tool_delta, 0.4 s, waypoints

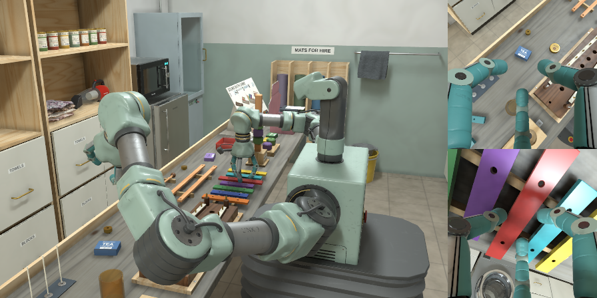R 70 630 1625, 0 100 0, 32 0 95, 44, tips 0 -30 147, 25 15 146, -26 15 147. L -262 338 950, -33 67 67, 63 -37 68, 43, tips 0 30 147, 26 -15 146, -25 -15 147. Base. Camera 665, 0 30 95, 100 1 0

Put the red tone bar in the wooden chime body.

R500499513500500500499t500502500i499499500m501499500 L500499499500500500501t500500500i500499500m500500500 B500500500
